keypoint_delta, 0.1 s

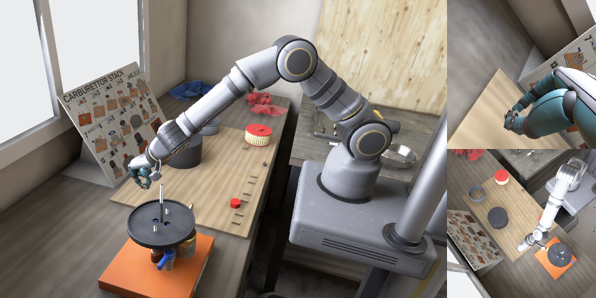R -170 539 720, 7 98 16, -92 0 40, 2, tips 13 29 105, 13 50 106, 5 38 54. Base. Camera 1430, 4 49 87, 100 -9 0

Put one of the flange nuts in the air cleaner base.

R519451452489500508495500497t501508498i501492498m500500500 B500500500
